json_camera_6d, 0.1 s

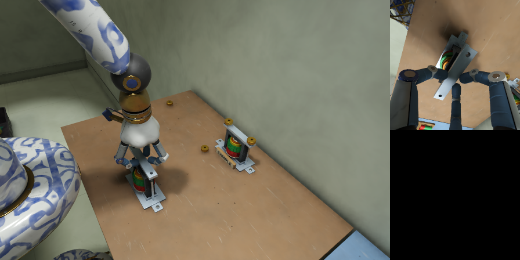R -126 78 641, -3 73 69, 83 -36 42, 21, tips 0 -23 132, 12 11 130, -13 11 130. Base. Camera 1430, 6 -77 -64
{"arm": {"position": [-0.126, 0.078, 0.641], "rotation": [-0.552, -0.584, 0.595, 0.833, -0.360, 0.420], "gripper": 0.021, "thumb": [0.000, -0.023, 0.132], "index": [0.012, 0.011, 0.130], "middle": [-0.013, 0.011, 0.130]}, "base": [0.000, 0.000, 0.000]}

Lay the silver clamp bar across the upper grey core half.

{"arm": {"position": [-0.127, 0.082, 0.645], "rotation": [-0.552, -0.585, 0.595, 0.833, -0.359, 0.420], "gripper": 0.007, "thumb": [0.000, -0.016, 0.129], "index": [0.009, 0.005, 0.127], "middle": [-0.011, 0.006, 0.128]}, "base": [0.000, 0.000, 0.000]}
